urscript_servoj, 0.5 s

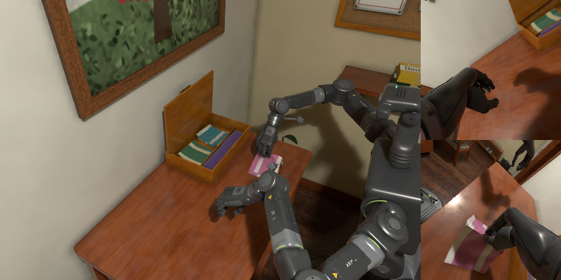R joints 111 47 -101 97 124 -59 -49, 494 -131 87, 0 0 -100, 2 100 0, 0, tips 14 35 125, 19 49 125, 4 50 125, -13 48 122, -27 49 110. L joints 116 67 -93 127 63 -80 69, 490 271 152, 11 1 -99, -98 -14 -11, 23, tips 15 -28 125, 21 -66 125, 4 -66 125, -12 -66 121, -28 -68 109. Torso joints 184. Camera 237 894 982, 37 -69 -62, -88 -47 0
servoj([1.9344, 0.8210, -1.7697, 1.6845, 2.1729, -1.0353, -0.8518]) # right
rq_move(255) # right
set_thumb([0.014, 0.035, 0.125]) # right
set_index([0.019, 0.049, 0.125]) # right
set_middle([0.004, 0.050, 0.125]) # right
set_ring([-0.013, 0.048, 0.122]) # right
set_little([-0.027, 0.049, 0.110]) # right
servoj([2.0312, 1.1739, -1.6226, 2.2082, 1.0963, -1.3907, 1.2058]) # left
rq_move(194) # left
set_thumb([0.015, -0.028, 0.125]) # left
set_index([0.021, -0.066, 0.125]) # left
set_middle([0.004, -0.066, 0.125]) # left
set_ring([-0.012, -0.066, 0.121]) # left
set_little([-0.028, -0.068, 0.109]) # left
set_torso([0.184])

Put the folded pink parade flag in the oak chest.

servoj([2.0137, 0.8145, -1.7717, 1.6734, 2.2170, -1.0783, -0.8186]) # right
set_thumb([0.018, 0.060, 0.115]) # right
set_index([0.019, 0.037, 0.120]) # right
set_middle([0.004, 0.045, 0.123]) # right
set_ring([-0.013, 0.047, 0.121]) # right
servoj([2.0342, 1.1741, -1.6206, 2.2084, 1.0992, -1.3929, 1.2046]) # left
set_index([0.021, -0.066, 0.126]) # left
set_ring([-0.012, -0.066, 0.122]) # left
set_little([-0.028, -0.068, 0.110]) # left
set_torso([0.183])
